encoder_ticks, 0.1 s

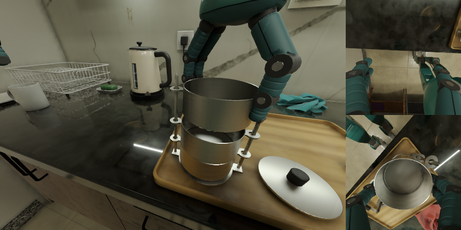R joints 107 36 -82 104 102 -81 40, 376 12 1006, 1 0 -100, 66 75 1, 98, tips 0 -58 146, 12 57 147, -12 57 147. L joints 10 116 9 131 -63 82 -46, 275 343 1065, 0 0 -100, 0 -100 0, 126, tips 0 75 145, 12 -74 147, -12 -74 147. Torso joints 487. Base. Head 18 30. Camera 194 27 1068, 82 26 -50, 30 -95 0
3262,2460,1112,3230,3205,1123,2497,98,0,-58,146,12,57,147,-12,57,147,2163,3367,2156,3541,1336,2980,1523,126,0,75,145,12,-74,147,-12,-74,147,487,0,0,2048,2249,2392

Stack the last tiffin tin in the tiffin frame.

3256,2458,1108,3231,3197,1128,2499,83,0,-29,145,12,31,147,-12,32,147,2163,3367,2156,3541,1336,2980,1523,126,0,75,145,12,-74,147,-12,-74,147,487,0,0,2048,2249,2392
